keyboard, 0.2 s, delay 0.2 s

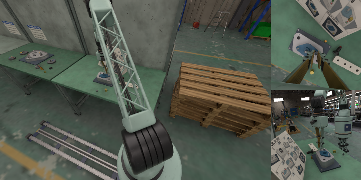R -308 733 992, 0 100 0, 100 0 -2, 14. Base. Camera 859, 0 72 70, 100 0 0

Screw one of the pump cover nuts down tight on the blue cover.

> f9 x14
